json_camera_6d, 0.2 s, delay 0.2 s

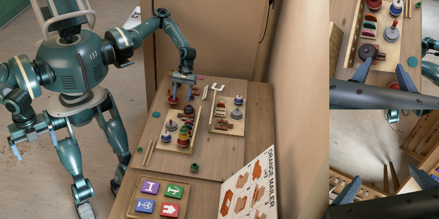R -434 133 1132, 2 76 65, 85 -36 39, 110. L 78 -52 1566, -14 97 20, -95 -19 24, 56. Base. Camera 1088, -2 -76 -65
{"right": {"position": [-0.434, 0.133, 1.132], "rotation": [-0.530, -0.543, 0.651, 0.848, -0.357, 0.392], "gripper": 0.110}, "left": {"position": [0.078, -0.052, 1.566], "rotation": [-0.274, 0.152, -0.950, -0.951, -0.188, 0.244], "gripper": 0.056}, "base": [0.000, 0.000, 0.000]}

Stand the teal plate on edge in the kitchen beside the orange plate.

{"right": {"position": [-0.434, 0.133, 1.132], "rotation": [-0.530, -0.543, 0.652, 0.848, -0.357, 0.392], "gripper": 0.110}, "left": {"position": [0.012, -0.042, 1.571], "rotation": [-0.586, -0.156, -0.795, -0.659, -0.478, 0.580], "gripper": 0.056}, "base": [0.000, 0.000, 0.000]}
